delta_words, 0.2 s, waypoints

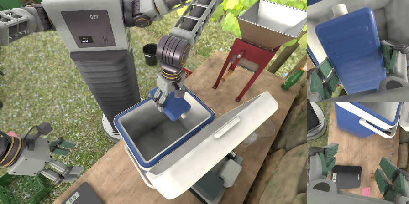R -264 477 117, 45 89 8, 57 -21 -79, 90. L 49 494 352, 1 100 -1, -82 0 -57, 92. Camera 840, -2 82 57, 100 3 0

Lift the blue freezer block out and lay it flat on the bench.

R right 0 tipaway 0 L right 26 up 3 away 47 tipleft 1 close 14
